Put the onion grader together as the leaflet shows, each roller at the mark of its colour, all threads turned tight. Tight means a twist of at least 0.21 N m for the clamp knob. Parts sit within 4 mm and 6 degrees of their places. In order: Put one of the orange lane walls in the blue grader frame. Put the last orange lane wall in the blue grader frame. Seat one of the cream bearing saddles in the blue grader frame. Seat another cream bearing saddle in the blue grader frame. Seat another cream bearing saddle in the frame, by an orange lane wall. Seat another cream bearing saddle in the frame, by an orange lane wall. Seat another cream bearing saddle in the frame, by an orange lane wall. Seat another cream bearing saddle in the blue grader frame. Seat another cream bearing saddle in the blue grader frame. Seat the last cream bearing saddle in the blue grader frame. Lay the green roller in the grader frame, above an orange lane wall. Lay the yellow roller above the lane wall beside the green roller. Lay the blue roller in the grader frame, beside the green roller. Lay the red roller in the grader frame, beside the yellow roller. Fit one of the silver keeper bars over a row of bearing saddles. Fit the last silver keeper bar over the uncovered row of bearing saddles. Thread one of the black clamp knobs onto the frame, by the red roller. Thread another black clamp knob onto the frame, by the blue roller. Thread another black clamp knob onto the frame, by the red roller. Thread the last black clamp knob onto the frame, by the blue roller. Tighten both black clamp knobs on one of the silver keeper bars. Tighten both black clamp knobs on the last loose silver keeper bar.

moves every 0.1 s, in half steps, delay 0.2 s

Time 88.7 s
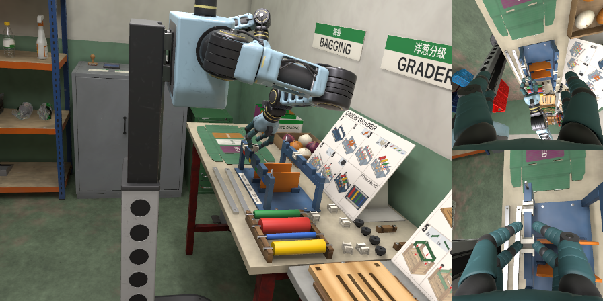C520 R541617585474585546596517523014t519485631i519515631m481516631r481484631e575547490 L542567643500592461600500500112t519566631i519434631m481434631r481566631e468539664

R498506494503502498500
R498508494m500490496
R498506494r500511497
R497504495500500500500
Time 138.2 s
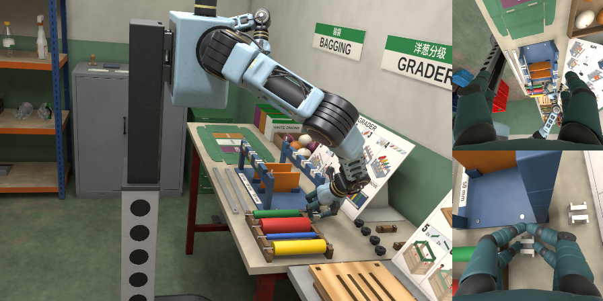C520 R590650531475581552597518518000t519491628i519506626m481516630r481484630e566557456 L541567643500592461600500500112t519566631i519434631m481434631r481566631e468540664

R510462501t500505498i500494497m500487495r500513495
R510458501t500508497i500489496m500484494r500516494
R510456501i500490495m500483493r500517493
R510456501i500495498r500516494
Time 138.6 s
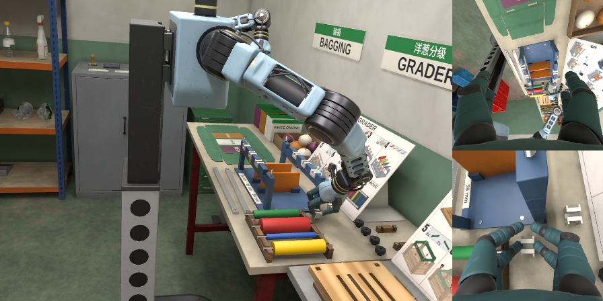C520 R591646531475581552597518518003t519489628i519509627m481516630r481484630e567555454 L542567643500592461600500500112t519566631i519434631m481434631r481566631e468540664

R513454501t500493503i500510505m500499501r500500501
R510450501
R506446501r500500501e506466491
R502444499r500501501
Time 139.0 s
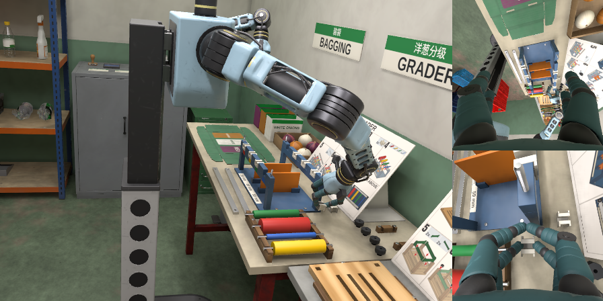C520 R594639532475581553597518518003t519489629i519508628m481517631r481484631e567551452 L542567643500592461600500500112t519566631i519434631m481434631r481566631e468540664

R499442498t500499501m500497500
R496440498r500502500
R493434500m500496499r500503499
R479432504502500503500m500496499
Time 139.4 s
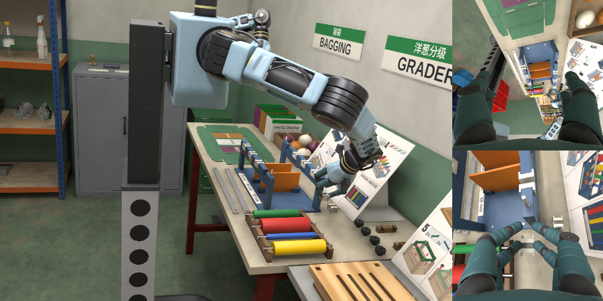C520 R594630532475581552597518518013t519485631i519515631m481517632r481483632e568545450 L542567643500592461600500500112t519566631i519434631m481434631r481566631e468540664

R460432511502500506500r500504499
R430436521504498510500
R399440531504496514500m500496499r500504499e492470479
R371450540506496517500r500505498e493478485
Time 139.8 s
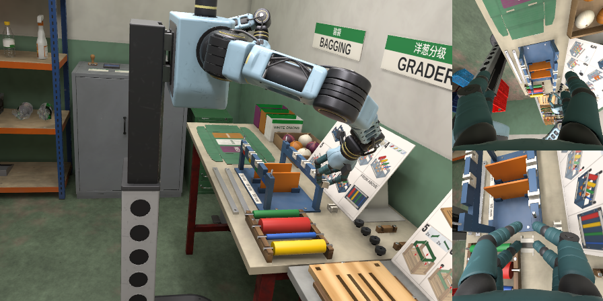C520 R589617534473580553596520518014t519485631i519515631m481516632r481483632e566540446 L542567643500592461600500500112t519566631i519434631m481434631r481566631e468540664

R351464545507496522500e498490497
R349482546507496522500m500495498r500505498e502500503
R362504543508496521500r500505498
R393522533506496517500
